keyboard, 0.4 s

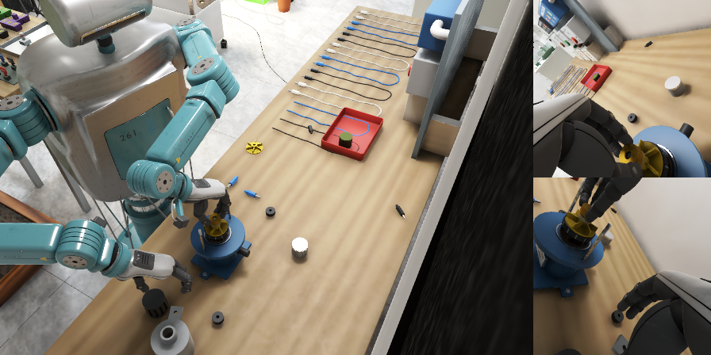R -243 807 442, 0 100 0, 100 0 8, 67, tips 15 6 124, 21 88 126, 4 88 125. L -145 767 593, 0 100 0, -75 0 -67, 19, tips 15 -29 124, 21 -65 125, 4 -62 125. Camera 920, -2 73 68, 100 3 0

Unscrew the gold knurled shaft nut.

L> d1 r1 w1 q4 z5 thumb -5 15 3 index 1 -11 2 middle -1 -7 1
